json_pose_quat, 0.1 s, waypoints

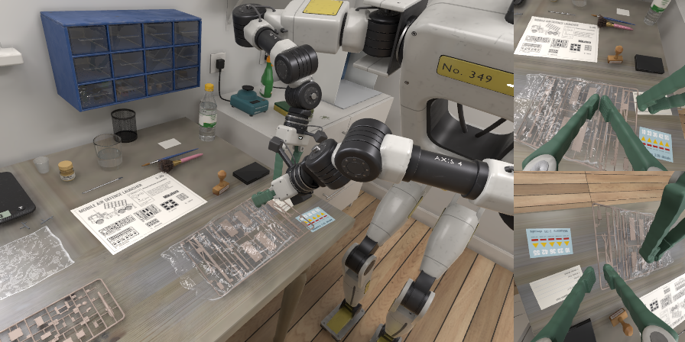R 427 -299 104, 35 19 -92, 94 -6 34, 17. L 535 -282 121, -3 -64 -77, -100 4 0, 1. Camera 1053 112 630, -65 -52 -55, -68 72 12
{"right": {"position": [0.427, -0.299, 0.104], "rotation": [0.056, 0.702, 0.683, 0.194], "gripper": 0.017}, "left": {"position": [0.535, -0.282, 0.121], "rotation": [0.248, 0.652, -0.677, 0.236], "gripper": 0.001}}

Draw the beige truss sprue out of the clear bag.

{"right": {"position": [0.432, -0.278, 0.103], "rotation": [0.054, 0.705, 0.681, 0.188]}, "left": {"gripper": 0.000}}
